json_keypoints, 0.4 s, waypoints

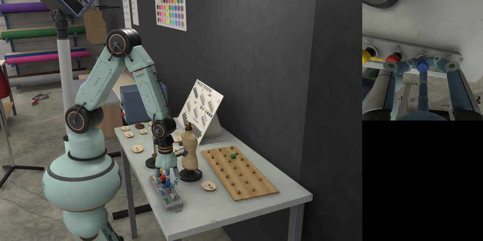R 263 -244 58, 0 1 -100, -34 -94 -1, 20, tips 0 -18 145, 17 7 146, -14 10 146. Base. Camera -75 -1384 782, 32 88 -35, 93 -35 -5
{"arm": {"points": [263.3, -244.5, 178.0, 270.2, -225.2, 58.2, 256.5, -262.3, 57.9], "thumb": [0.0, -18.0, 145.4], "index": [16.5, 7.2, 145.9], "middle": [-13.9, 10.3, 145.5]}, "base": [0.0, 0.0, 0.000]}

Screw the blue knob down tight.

{"arm": {"points": [263.8, -243.6, 179.0, 273.5, -235.7, 59.0, 254.5, -251.8, 58.9], "thumb": [0.0, 1.1, 135.4], "index": [-13.0, -2.1, 127.9], "middle": [8.2, -8.3, 128.5]}, "base": [0.2, -0.1, 0.000]}
